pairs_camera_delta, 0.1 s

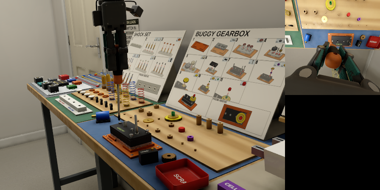R -68 -86 745, 6 97 25, 26 22 -94, 30. Camera 291, -6 -97 -24

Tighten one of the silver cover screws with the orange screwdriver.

position x=+1 y=+0 z=+2 rotation rx=-1.7 ry=-23.0 rz=-6.1 grip=-9
